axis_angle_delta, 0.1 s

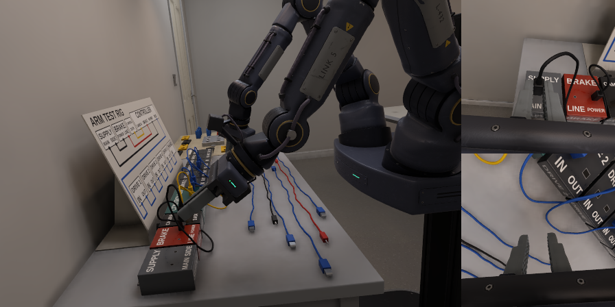R 502 -137 109, 22 -24 -95, 74 -59 32, 24. L 594 318 150, 82 -1 -57, -1 -100 0, 12. Base. Camera 505 812 371, 0 -97 -25, -99 2 -10

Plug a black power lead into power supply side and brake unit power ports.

right position: -0.6 -6.2 -0.2; rotation: -0.60 0.55 0.58 10.1
left position: 0.0 -0.8 -0.2; gripper: 0.0
